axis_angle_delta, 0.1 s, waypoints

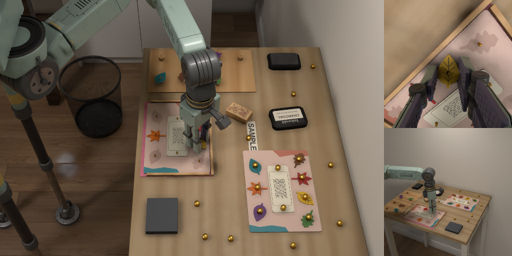R 625 -81 23, 0 0 -100, -70 -72 0, 27. Base. Camera 602 -820 1016, 0 61 -79, 100 0 0

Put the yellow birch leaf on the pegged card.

position: 0.0 0.0 0.1; rotation: 0.31 0.54 -0.78 0.2; gripper: 3.5
base: 0.0 0.0 0.0
